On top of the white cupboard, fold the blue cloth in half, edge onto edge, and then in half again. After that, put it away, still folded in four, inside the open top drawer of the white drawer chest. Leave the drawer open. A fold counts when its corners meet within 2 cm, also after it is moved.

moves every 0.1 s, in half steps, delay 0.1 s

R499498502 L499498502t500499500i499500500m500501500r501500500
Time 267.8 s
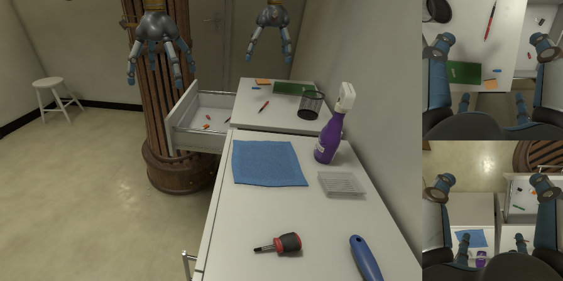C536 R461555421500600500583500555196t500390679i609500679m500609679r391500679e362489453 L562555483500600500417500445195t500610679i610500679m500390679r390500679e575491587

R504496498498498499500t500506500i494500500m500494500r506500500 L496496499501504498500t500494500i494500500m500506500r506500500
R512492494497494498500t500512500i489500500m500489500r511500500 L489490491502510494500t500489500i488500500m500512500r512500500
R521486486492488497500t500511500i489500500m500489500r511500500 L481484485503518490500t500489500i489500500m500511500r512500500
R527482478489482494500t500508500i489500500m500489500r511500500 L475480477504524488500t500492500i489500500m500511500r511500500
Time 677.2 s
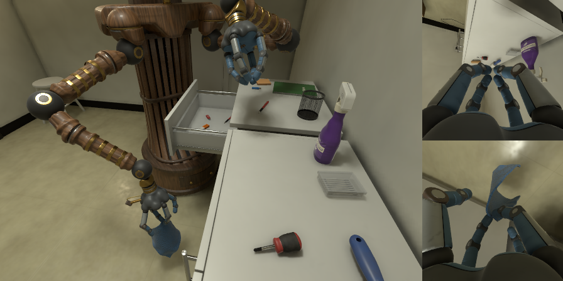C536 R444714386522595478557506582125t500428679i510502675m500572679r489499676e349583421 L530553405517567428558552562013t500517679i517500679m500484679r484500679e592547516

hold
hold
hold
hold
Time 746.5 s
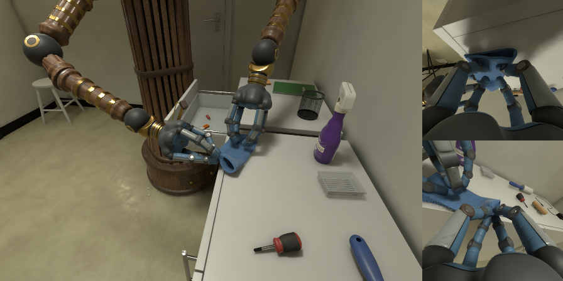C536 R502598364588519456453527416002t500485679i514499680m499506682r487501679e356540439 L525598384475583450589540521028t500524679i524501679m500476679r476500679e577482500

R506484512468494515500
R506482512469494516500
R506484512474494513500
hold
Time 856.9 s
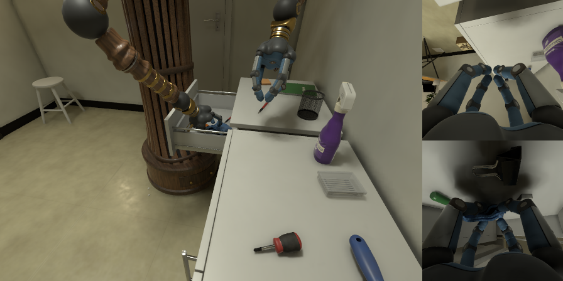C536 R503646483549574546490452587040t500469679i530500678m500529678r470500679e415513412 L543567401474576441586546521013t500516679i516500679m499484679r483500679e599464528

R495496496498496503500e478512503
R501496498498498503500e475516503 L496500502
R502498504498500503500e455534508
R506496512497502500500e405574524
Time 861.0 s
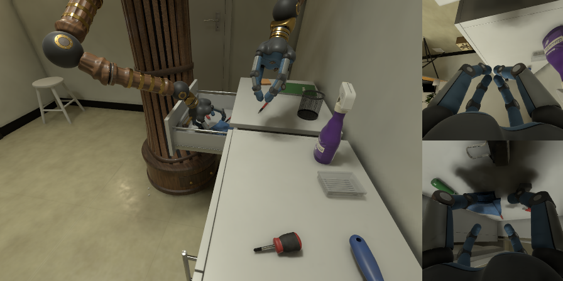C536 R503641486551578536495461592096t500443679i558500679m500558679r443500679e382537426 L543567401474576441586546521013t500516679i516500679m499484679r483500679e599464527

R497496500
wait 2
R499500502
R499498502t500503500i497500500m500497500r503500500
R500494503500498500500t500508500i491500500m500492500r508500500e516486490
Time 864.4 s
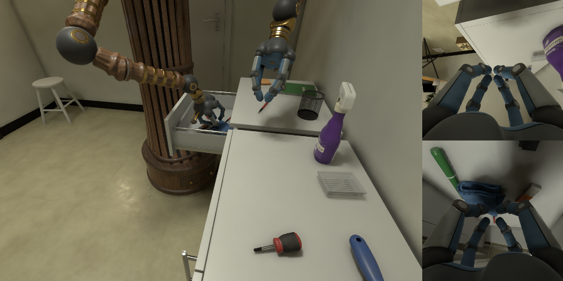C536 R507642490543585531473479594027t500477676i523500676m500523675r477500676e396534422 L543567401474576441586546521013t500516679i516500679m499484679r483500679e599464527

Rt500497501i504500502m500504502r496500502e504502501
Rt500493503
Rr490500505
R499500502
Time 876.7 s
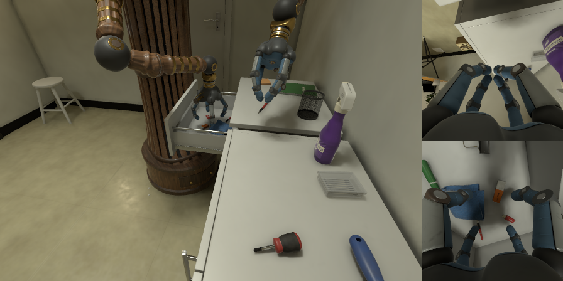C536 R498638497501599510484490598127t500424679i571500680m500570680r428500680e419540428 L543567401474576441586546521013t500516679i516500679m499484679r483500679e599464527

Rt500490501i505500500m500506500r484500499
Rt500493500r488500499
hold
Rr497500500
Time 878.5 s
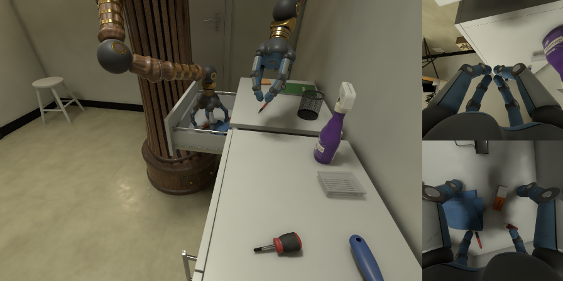C536 R498648497501599510484490598155t500405679i580500679m500580679r405500679e419543431 L543567401474576441586546521013t500516679i516500679m499484679r483500679e599464527

hold
hold
Rt500510500r509500500
hold
Rr508500500
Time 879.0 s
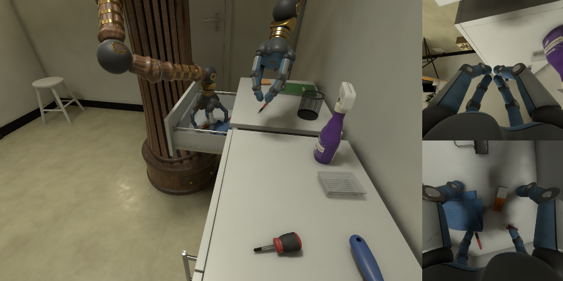C536 R497648497501599510484490598149t500411679i580500679m500580679r410500679e419543431 L543567401474576441586546521013t500516679i516500679m499484679r483500679e599464527

hold
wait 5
Rr510500500
hold
hold
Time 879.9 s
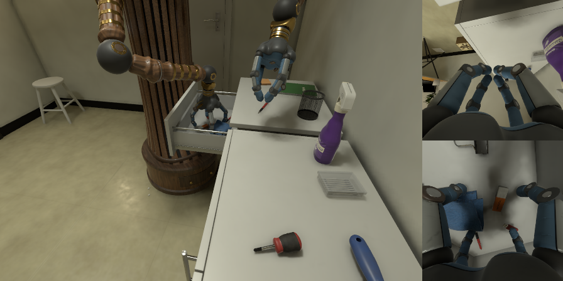C536 R497648497501599510484490598146t500415679i580500679m500580679r420500679e419543431 L543567401474576441586546521013t500516679i516500679m499484679r483500679e599464527

hold
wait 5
R502498501500502500500
R504498501501506498500
R504498501502508497500
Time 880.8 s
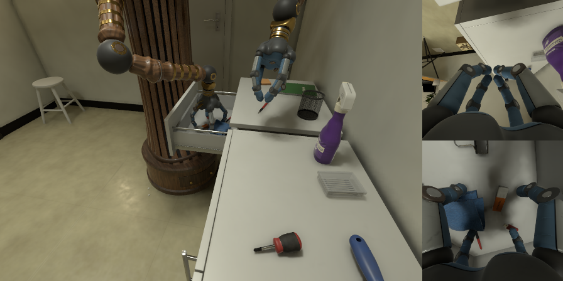C536 R498648497501599510485490598146t500415679i580500679m500580679r424500679e419543431 L543567401474576441586546521013t500516679i516500679m499484679r483500679e599464527

R504498501502508497500
R503498502502508497500
R502498501501508498500
hold
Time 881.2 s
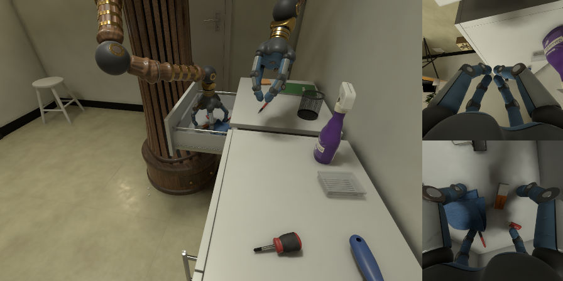C536 R499648497504599512491488599146t500415679i580500679m500580679r425500679e416545431 L543567401474576441586546521013t500516679i516500679m499484679r483500679e599464527

hold
hold
Rr513500500
hold
hold
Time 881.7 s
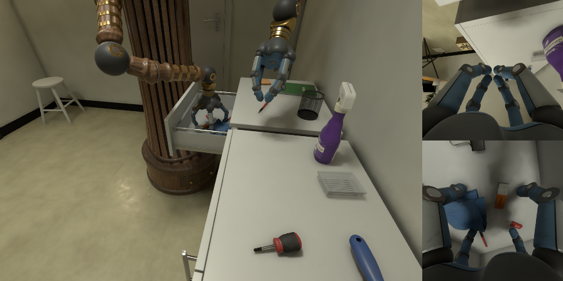C536 R499648497504599512493488599146t500415679i580500679m500580679r428500679e416545432 L543567401474576441586546521013t500516679i516500679m499484679r483500679e599464527

hold
hold
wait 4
Rr482500500
hold
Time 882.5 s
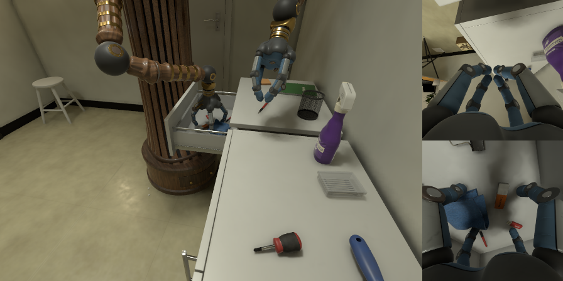C536 R499648497504599512493488599146t500415679i580500679m500580679r437500679e416545432 L543567401474576441586546521013t500516679i516500679m499484679r483500679e599464527

Rr481500500
Rr486500500
hold
Rr495500499
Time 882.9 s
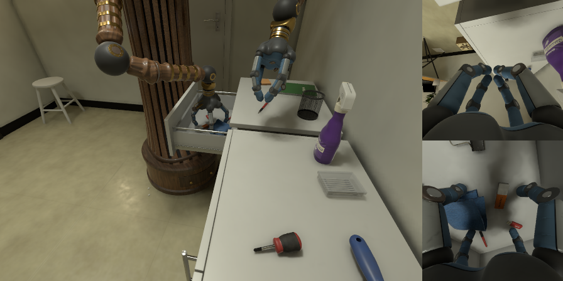C536 R499648497504599512493488599145t500415679i580500679m500580679r415500680e416545432 L543567401474576441586546521013t500516679i516500679m499484679r483500679e599464527

hold
hold
hold
R495492496
R492486491
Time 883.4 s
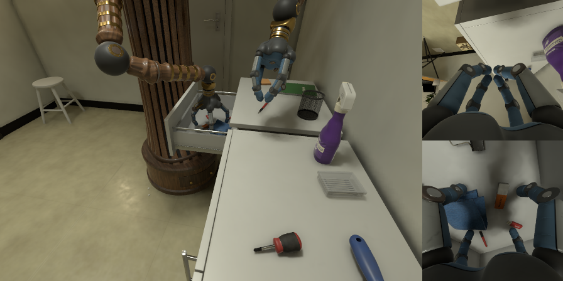C536 R499648497504599512493488599145t500415679i580500679m500580679r410500679e416545432 L543567401474576441586546521013t500516679i516500679m499484679r483500679e599464527

R491478493
R494472498500498500500
R499468502
R499468502
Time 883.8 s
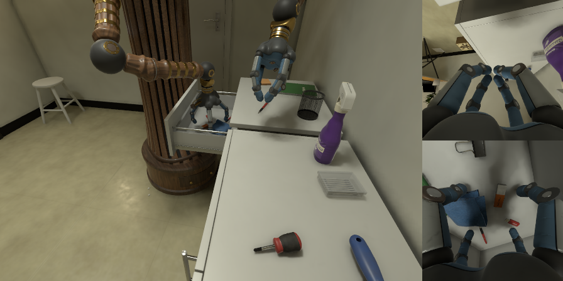C536 R498642496504599512492488599145t500415679i580500679m500580679r410500679e414543429 L543567401474576441586546521013t500516679i516500679m499484679r483500679e599464527

R497470500500498500500
R498476499
R499486502
hold
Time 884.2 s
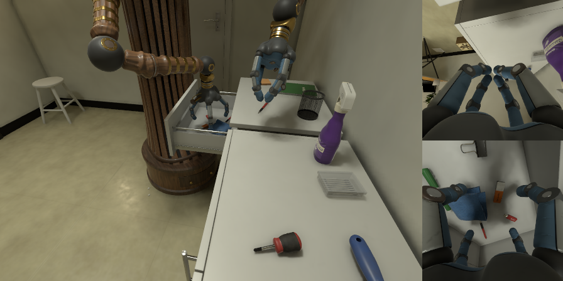C536 R498637496504599512491488599145t500415679i580500679m500580679r410500679e414540427 L543567401474576441586546521013t500516679i516500679m499484679r483500679e599464528

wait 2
R500498500501500498500t500507500i495500500m500495500r506500500
R501496498502498494500t500513500i489500500m500490500r512500500
R501496498502498494500t500512500i489500500m500489500r513500500
R501496498502500494500t500507500i488500500m500489500r513500500
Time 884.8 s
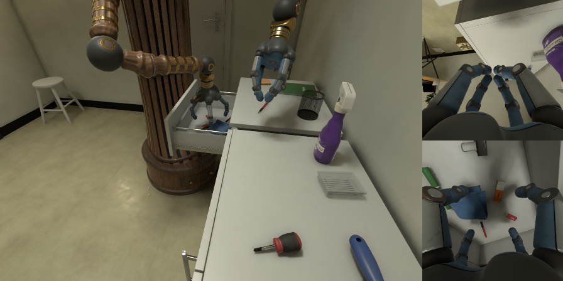C536 R498636496506599513490488599134t500422679i575500679m500575679r416500679e413540427 L543567401474576441586546521013t500516679i516500679m499484679r483500679e599464527

R501496498502498494500t500504500i488500500m500488500r512500500
R501496498502498494500t500505500i488500500m500488500r512500500
R501496498502500494500t500510500i488500500m500488500r512500500
R501496498502500494500t500512500i487500500m500487500r512500500
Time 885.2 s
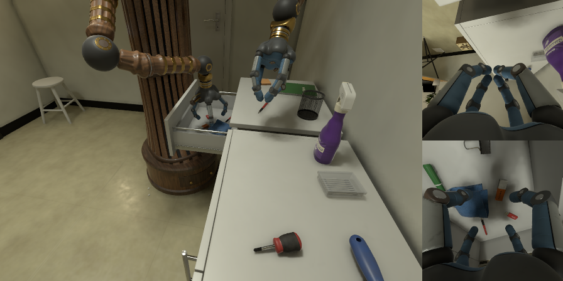C536 R499636495510598515489486598111t500431679i560500679m500561679r432500679e410540426 L543567401474576441586546521013t500516679i516500679m499484679r483500679e599464528

R501496498502498494500t500512500i487500499m500487499r512500500
R501498498502498494500t500512500i494500500m500493500r512500500
R501498498502498494500t500512500i494500500m500494500r512500500
R501498498502498494500t500508500i499500500m500499500r507500500
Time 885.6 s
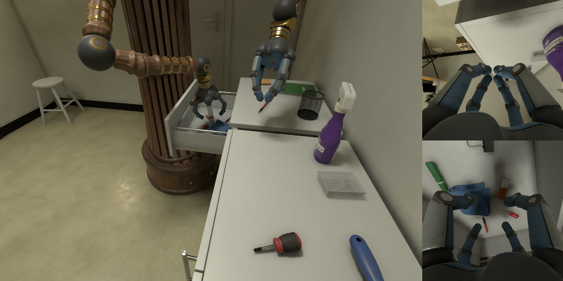C536 R499635495514598517487485598081t500446679i546500679m500547679r446500679e407539426 L543567401474576441586546521013t500516679i516500679m499484679r483500679e599464528

R501498498502500494500t500508498i486500496m500486496r511500497
R503498500502500494500t500502500i498500500m500498500r502500500
R501498498502498494500t500503499i497500499m500497499r503500499
R501498498502498494500t500512496i486500495m500486495r516500495
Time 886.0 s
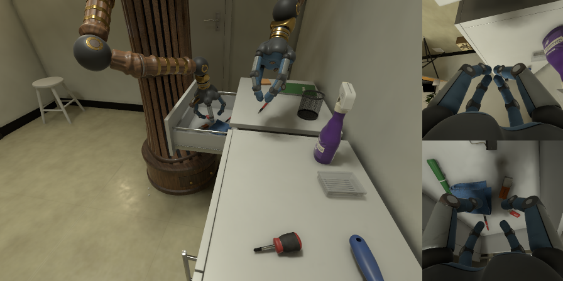C536 R500635494518597518486484598062t500457678i538500677m500538677r457500677e404539426 L543567401474576441586546521013t500516679i516500679m499484679r483500679e599464527

R503498500502500494500t500501501i503500501m500503501r500500501
R500498500502500494500t500501500i499500500m500499500r502500500
R500498500502498494500t500494502i510500503m500510503r493500503
R501500498502498494500t500497501
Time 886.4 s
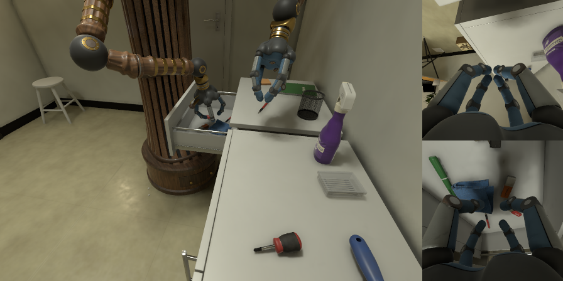C536 R501634494522595520484483597057t500461678i537500677m500537677r461500677e401539426 L543567401474576441586546521013t500516679i516500679m499484679r483500679e599464527

R501500498502498494500
R501500498502498494500
R501500498502500494500
R502500501502500494500
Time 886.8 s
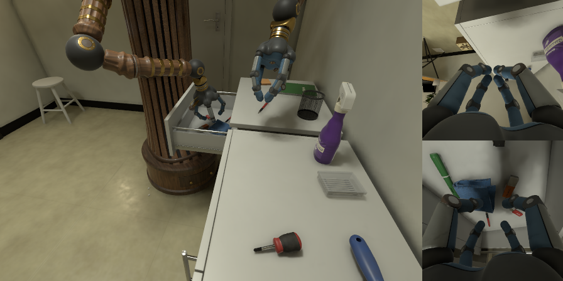C536 R501635493526594522482483597065t500458679i542500678m500542679r458500678e398539426 L543567401474576441586546521013t500516679i516500679m499484679r483500679e599464527

R502502501502498494500
R501502498502498494500
R500502497502498494500
R500502500501500493500
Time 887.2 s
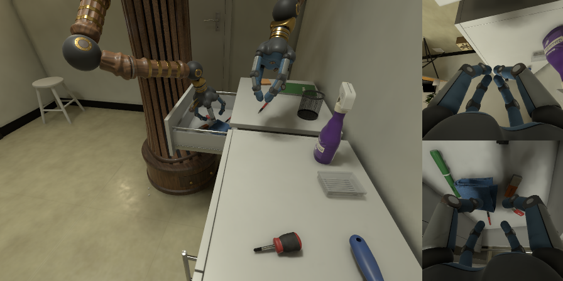C536 R502635493530592524480482596066t500458679i542500678m500543679r458500678e396539426 L543567401474576441586546521013t500516679i516500679m499484679r483500679e599464527

R500502500501500493500
R503502500502498494500
R502502497502498494500
R501502498502500494500
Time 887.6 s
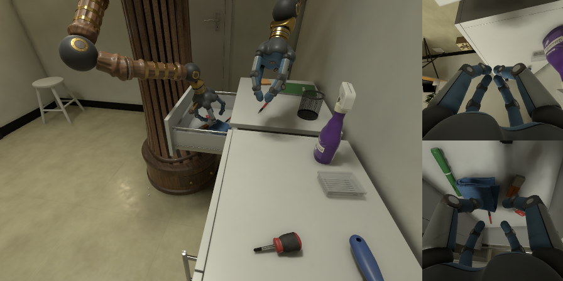C536 R503636493534591525478482596066t500458679i542500678m500543679r458500678e393539426 L543567401474576441586546521013t500516679i516500679m499484679r483500679e599464527

R500502500502500494500
R500502500502498494500
R501502498502498494500
R501502498502498494500
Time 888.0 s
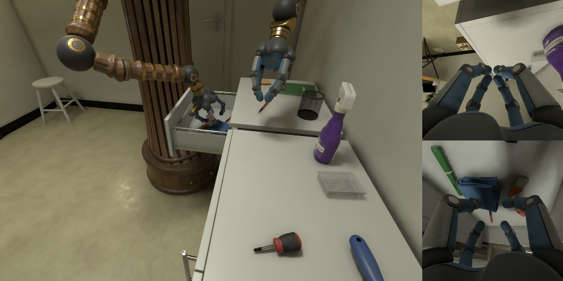C536 R503636492538588527477481595066t500458679i542500678m500543679r458500678e390540427 L543567401474576441586546521013t500516679i516500679m499484679r483500679e599464527

R500502500502498494500e498494496
R502502501502500494500e498494496
R502502501502500494500e496496499
R500502500502498494500e496498499
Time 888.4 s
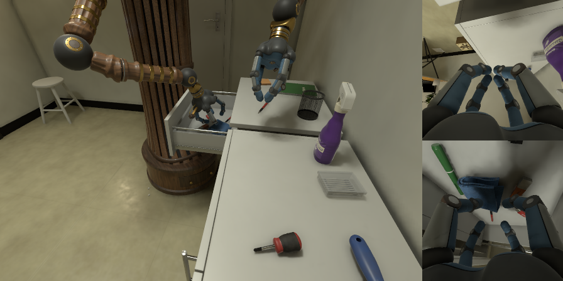C536 R504637492542586529475481595066t500458679i542500678m500543679r458500678e389539427 L543567401474576441586546521013t500516679i516500679m499484679r483500679e599464527

R500500500
hold
hold
hold
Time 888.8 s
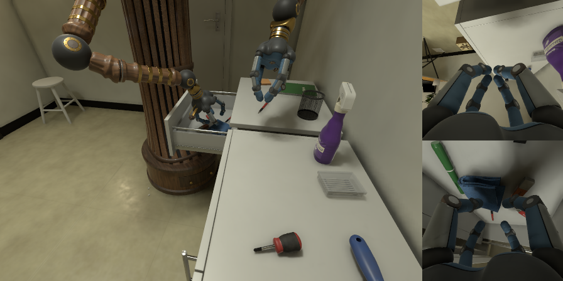C536 R504637492544585530473480594066t500458679i542500678m500543679r458500678e387539427 L543567401474576441586546521013t500516679i516500679m499484679r483500679e599464527

R500504503497504500500
R499508504493506499500
R498510506490506500500
R499510504490506500500
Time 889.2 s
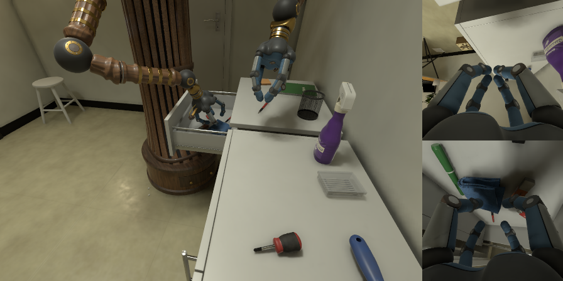C536 R504638492544586526476483596066t500458679i542500678m500543679r458500678e386542429 L543567401474576441586546521013t500516679i516500679m499484679r483500679e599464527

R501510506491506498500
R501510506491508498500
R501512506492508501500
R501512506492506501500
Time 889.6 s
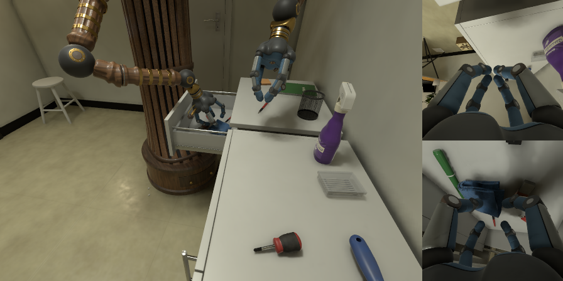C536 R505641493546587518481490598066t500458679i542500678m500543679r458500678e384548435 L543567401474576441586546521013t500516679i516500679m499484679r483500679e599464527

R500512503
R499514502498500499500
R499514502
R499512502498500499500
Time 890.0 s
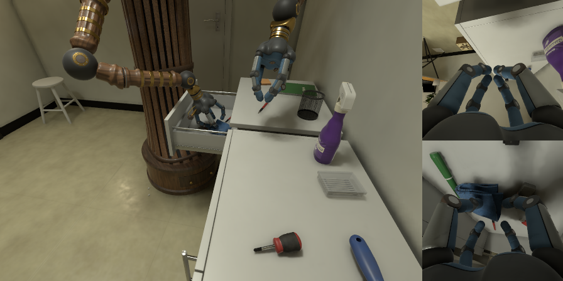C536 R505644493546587515483493598066t500458679i542500678m500543679r458500678e383551438 L543567401474576441586546521013t500516679i516500679m499484679r483500679e599464527

hold
hold
Ri502499501
hold
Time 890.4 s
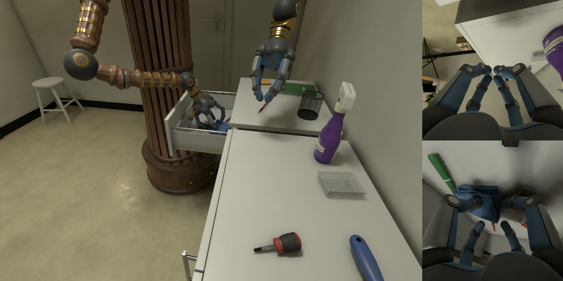C536 R505645493546587514483493598066t500458679i541501678m500543679r458500678e383552439 L543567401474576441586546521013t500516679i516500679m499484679r483500679e599464527

hold
hold
R501500498503500502500t500502500i500499501m500499500r501500500
R501498496505500507500t500505500i497500500m500496500r504500500e522484482
